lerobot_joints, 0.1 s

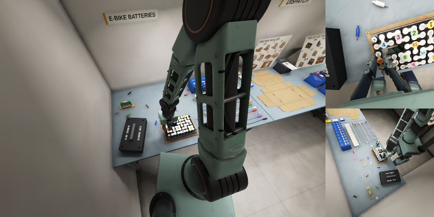R joints -21 29 8 141 -22 11 29, 289 145 83, 0 0 -100, 37 -93 0, 19. Torso joints 447. Base. Camera -9 142 751, 56 6 -83, 10 -99 0
{"j1.pos": -21.2, "j2.pos": 28.9, "j3.pos": 8.5, "j4.pos": 141.4, "j5.pos": -22.0, "j6.pos": 10.7, "j7.pos": 28.6, "grip.pos": 14, "t1.pos": 447.3, "forward.pos": 0.0, "left.pos": 0.0, "turn_left.pos": 0.0}

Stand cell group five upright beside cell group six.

{"j1.pos": -22.0, "j2.pos": 29.8, "j3.pos": 7.6, "j4.pos": 141.2, "j5.pos": -22.3, "j6.pos": 9.8, "j7.pos": 28.9, "grip.pos": 6, "t1.pos": 447.4, "forward.pos": 0.0, "left.pos": 0.0, "turn_left.pos": 0.0}
